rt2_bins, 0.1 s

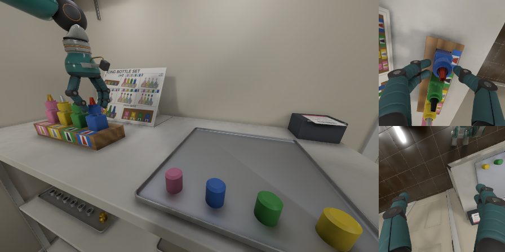R 398 -316 367, 0 0 -100, 0 100 0, 126, tips 0 -75 146, 12 74 147, -12 74 147. L 303 559 129, 1 -1 -100, -88 -48 0, 43, tips 0 31 145, 12 -29 146, -12 -30 146. Base. Head 39 20. Camera 180 59 206, 73 59 -34, 63 -78 0

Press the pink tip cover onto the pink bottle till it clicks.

0 128 128 128 128 128 128 0 128 128 128 128 128 128 128 128 128 129 124 139 128 128 131 169 128 128 128 128 128 128 128 128 128 128 128 128 128 128
